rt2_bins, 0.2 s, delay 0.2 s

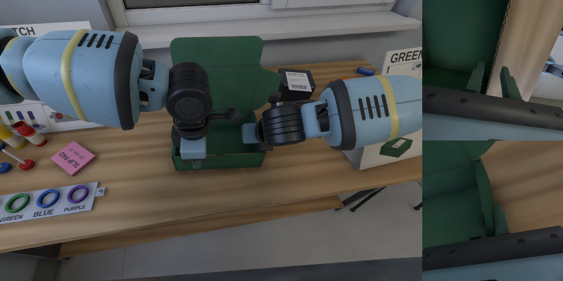R 551 -158 785, 55 -1 -83, -1 -100 1, 9. L 460 16 825, 6 0 -100, -100 2 -6, 30. Base. Camera 217 -5 1203, 62 -4 -79, -6 -100 0

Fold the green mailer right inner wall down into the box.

0 128 128 131 130 128 128 239 128 128 120 128 128 128 255 128 128 128
